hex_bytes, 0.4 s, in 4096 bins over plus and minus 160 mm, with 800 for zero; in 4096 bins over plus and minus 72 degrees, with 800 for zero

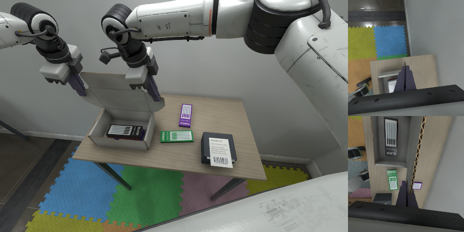R -67 347 384, 20 97 15, 13 -18 98, 2. L -367 348 416, -17 97 19, 8 -18 98, 2. Base. Head -14 50. Camera 547, 0 77 64, 100 0 0

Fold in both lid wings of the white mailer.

8087F07FD80D800824FFD8017EF7FE8067FE7E4FFF800800800800800
